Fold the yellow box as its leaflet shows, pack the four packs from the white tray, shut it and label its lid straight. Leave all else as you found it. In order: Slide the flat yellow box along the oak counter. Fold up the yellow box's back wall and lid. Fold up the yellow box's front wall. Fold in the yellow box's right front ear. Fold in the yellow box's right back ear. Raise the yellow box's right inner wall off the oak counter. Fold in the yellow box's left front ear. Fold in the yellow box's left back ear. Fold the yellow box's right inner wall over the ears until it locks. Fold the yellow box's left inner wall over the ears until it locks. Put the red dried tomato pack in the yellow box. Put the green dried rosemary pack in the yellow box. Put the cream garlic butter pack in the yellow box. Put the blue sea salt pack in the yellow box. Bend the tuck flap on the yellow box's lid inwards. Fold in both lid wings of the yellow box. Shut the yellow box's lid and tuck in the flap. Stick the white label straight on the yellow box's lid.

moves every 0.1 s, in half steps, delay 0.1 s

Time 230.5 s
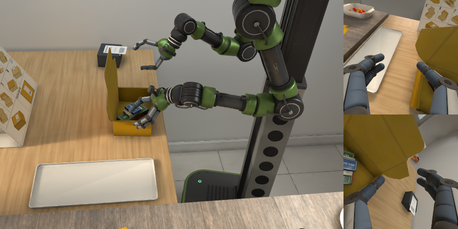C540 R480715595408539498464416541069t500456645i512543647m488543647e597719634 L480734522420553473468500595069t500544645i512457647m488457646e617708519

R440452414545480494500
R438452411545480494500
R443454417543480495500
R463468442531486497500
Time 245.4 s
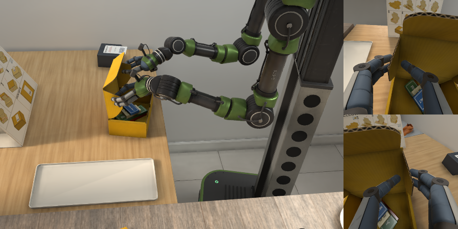C540 R465730594413547514515499599017t500492646i512526647m488526647e598719626 L461729546412547501501500600016t500508645i512475647m488474647e595720520

Rt500504497i500494498m500493498 L502498501t500497498i500505499m500506499
Rt500507495i500491497m500490497 Lt500494496i500508498m500508498
Ri500493498 Lt500493496i500508498m500509498
Rt500505498i500494499m500493498 Lt500494497i500507498m500508498
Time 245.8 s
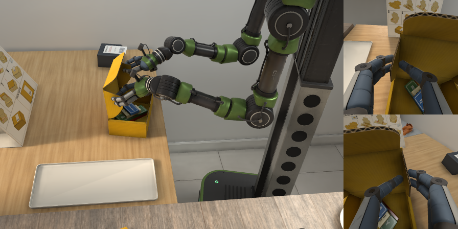C540 R465730594413548514515499599005t500498642i512520645m488520646e598719626 L461730546412547501501500600007t500503643i512480646m488479646e594720520

Rm500495499 Lt500496499
Rt500502500 Li500504499
R505500498499500504500i500496499m500496499 L506500500501502503500t500497500i500505499m500504499
R520510493500500515500t500503499m500495499 L521510502500502515500t500497499m500505499
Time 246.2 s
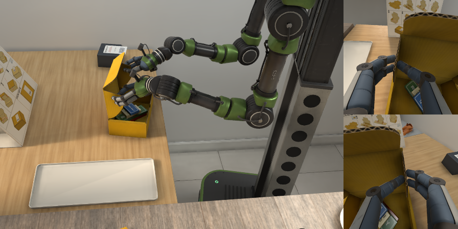C540 R465730594413547514516499599000t500500641i512518645m488518645e598719626 L461730546412547501501500600000t500499642i512483645m488482645e594720520

R537522487503498529500 L539522505502504529500
R552532484504494538500i500496499 L552532504502504538500t500497499i500506499m500506499
R555538487503492540500t500503499i500495499 L555538502502506539500
R552544493502494538500 L550546498501506535500t500496498
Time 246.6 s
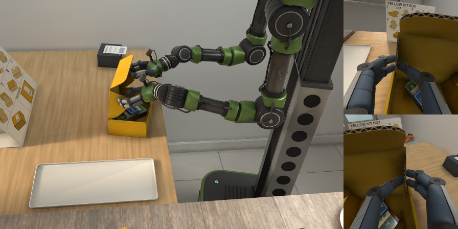C540 R471732592406532513513501599000t500500642i512518645m488517645e606720628 L467732546405532504504500600000t500499642i512483646m488483646e603720519

R546550497505496532500 L545550494503506531500t500495498i500507498
R542556502506494524500t500504498i500494499 L542556493502508527500
R540558503506492517500 L538560491502510522500
R535560505503490514500 L532560491502512518500
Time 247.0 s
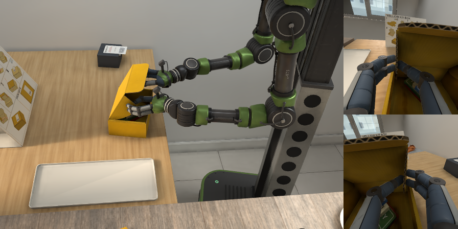C540 R478739591402515510510500599000t500500642i512518645m488517645e615720631 L474739546401515507507500600000t500499642i512483646m488483646e613719519

R530556505500490515500t500505498 L527558491500512515500
R519538506499492513500i500493498 L517540494501508509500
L510522497
R504504501m500495499
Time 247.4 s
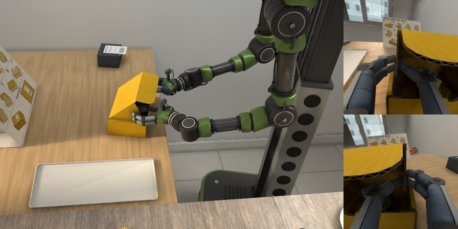C540 R484749592400505504504500600000t500501642i512518645m488517645e618720632 L479748544401505514514500599000t500499643i512483646m488483646e614719520

hold
Ri500494499
Rt500505497 Lt500494497m500506498
Rt500504498i500495499m500496499
Rt500501499i500498499m500499499
Rt500499500i500501500m500501500
Rt500498500i500502500m500502500
Rt500497500i500503500m500503500
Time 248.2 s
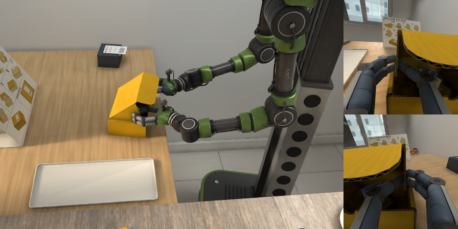C540 R484749592400505504504500600002t500500643i512519645m488518646e619720632 L480749544401505514514500599000t500499643i512483646m488483646e614719520

Rt500495500i500504500m500504500
Rt500484502i500507500m500507500
R500500500t500484502i500508500m500506500
Rt500488502i500505501m500505500
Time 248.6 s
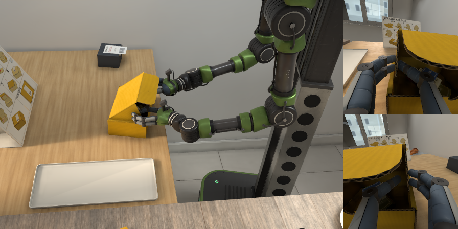C540 R484749592400505504504500600018t500489644i512525646m488524646e619720632 L480749544401505514514500599000t500499643i512483646m488483646e614719520

Rt500494501i500500501m500500501
Rt500497501i500496501m500496501
Ri500493500m500493500
Ri500493500m500494500
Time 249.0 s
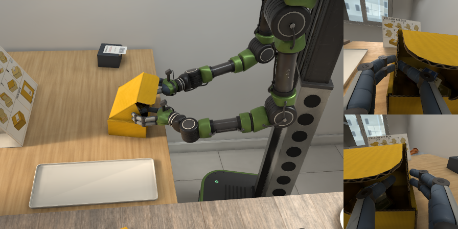C540 R484749592400505504504500600028t500480645i512526647m488525647e618720632 L480749544401505514514500599000t500499643i512483646m488483646e614719520

Rm500495499
Ri500496500
Rm500496499 Lt500493496i500506499
R507498498
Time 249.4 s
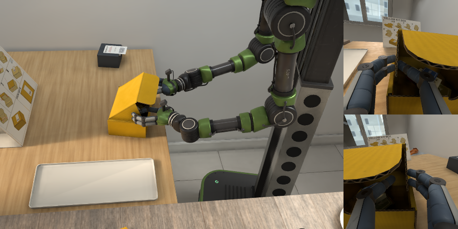C540 R484749592400505504504500600024t500480645i512521647m488521647e618720632 L480749544401505514514500599000t500499643i512483646m488483646e614719520

R529498497499502497500i500497499m500496499
R558498495500504496500i500497499
R578496499500504494500i500497499
R585496508499504491500
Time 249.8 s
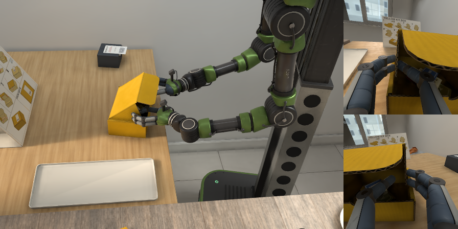C540 R489749591400507505505500600022t500480645i512520647m488519646e622719634 L479749544401505514514500599000t500499642i512483646m488483646e614719520

R583492529500504485500m500498500
R580486547499504480500t500496500i500504500m500505500
R565472554498504478500t500487500i500514501m500514501
R550458552496502477500t500480500i500521501m500522501
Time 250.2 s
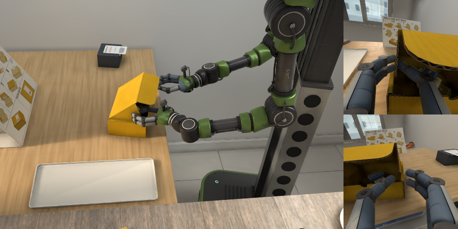C540 R504748597402516507507500600025t500478646i512520646m488520646e636716640 L480749544401505514514500599000t500499642i512483646m488483646e614719520

R526442538494500472500t500476500i500525500m500526500
R508434529494496465500
R492426520495496459500
R476424512498498450500
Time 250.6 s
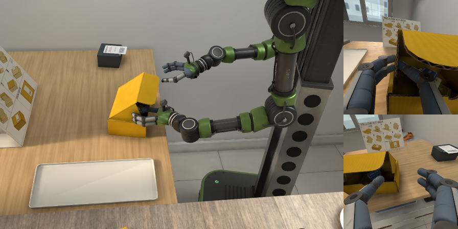C540 R509739602405531505506502600072t500455646i512544647m488544647e645713639 L480749544401505514514500599000t500499642i512483646m488483646e614719520

R456420502499502442500i500502500
R434436487501504438500
R414462466498506439500
R398488447498504441500
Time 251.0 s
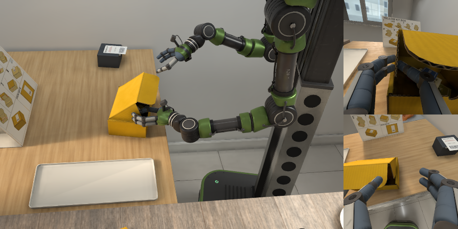C540 R500726602422563505506500600079t500451646i512548647m488548646e629718633 L480749544401505514514500599000t500499642i512483646m488483646e614719520

R387504432496504445500 Li500506499m500505499
R385516426497502449500 Lt500497498i500503499m500502499
R388522423497500454500 Lt500501500i500499500m500499500
R400528426498496461500 Lt500502500i500498500m500498500
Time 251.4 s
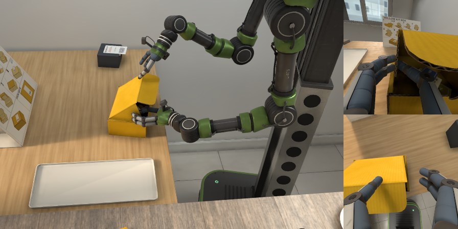C540 R481728590447585505509500600079t500451646i512548647m488548646e592718625 L480749544401505514514500599000t500499642i512483646m488482646e614719520

R413534431500492468500 Lt500503500i500497500m500497500
R427540434501490477500 Lt500504500i500496500m500497500
R437546441503486482500 Lt500514502i500493500m500494500
R452546447503486486500 Lt500516502i500495500
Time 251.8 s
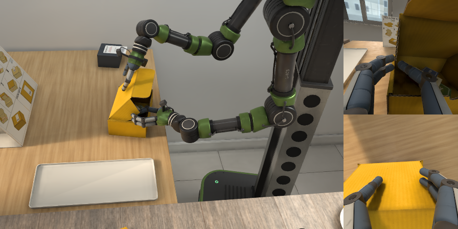C540 R465735578465594504504497600079t500451646i512548647m488548646e567709617 L479749544401506514514500599008t500503642i512479646m488478647e614719520

R468544455502488490500 Lt500514502i500499500m500498500
R488536471 L513496501i500503500m500502500
R503526486 L529496498t500504501i500505500m500505500
R510514496 L551498497499498497500m500505500
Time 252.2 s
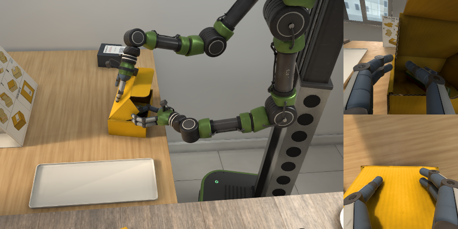C540 R460742571471596503498496600079t500451646i512548647m488548646e557702613 L480749544401506514514500599026t500518645i512476646m488475647e615719520

R513508501t500499500 L569498495495498496500i500503500
L583494496482500497500
Rt500499500 L589488499464502499500
L591484504444506499500
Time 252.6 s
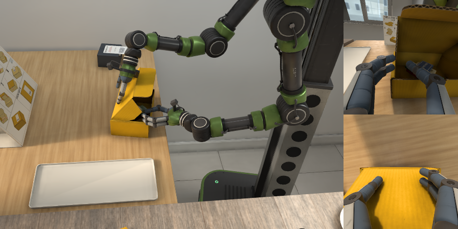C540 R461743570470595503498496600080t500451646i512548647m488548646e558703613 L492749543401508513514506599023t500520645i512480646m488480647e625716521

Rm500499501 L587480509428508502500t500499500i500501500m500502500
Rt500499500 L572476518419508504500t500498500
L552472525417508508500t500499500m500501500
L533468530423506510500t500498500i500502500m500502500
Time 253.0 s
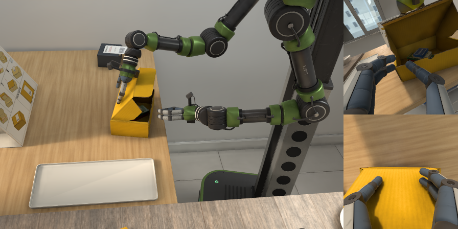C540 R461743570470595503498496600080t500451646i512548647m488548647e558703613 L507746545402513513518547586020t500519645i512481646m488482647e641709518

L515468534429506511500t500501500i500501500m500501500
L504468538433506512500t500501500m500500501
L498466542430506513500t500501500m500499500
L498464544425506515500
